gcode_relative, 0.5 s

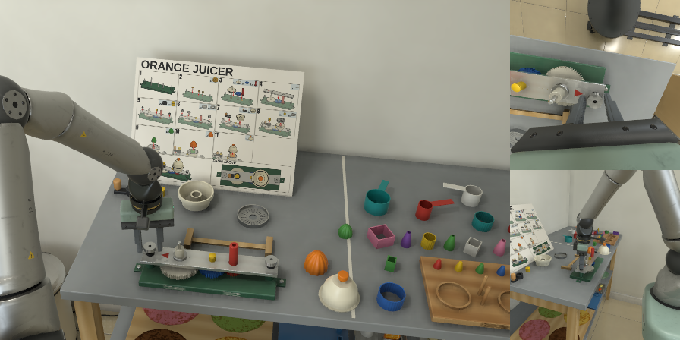R 451 -80 78, 0 0 -100, -25 97 0, 34. Base. Camera -473 -351 990, 81 4 -59, 9 -99 5

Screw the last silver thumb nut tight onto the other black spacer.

G91 G1 X0.3 Y-0.3 Z-0.1 A0.0 B0.0 C29.9 S33.8
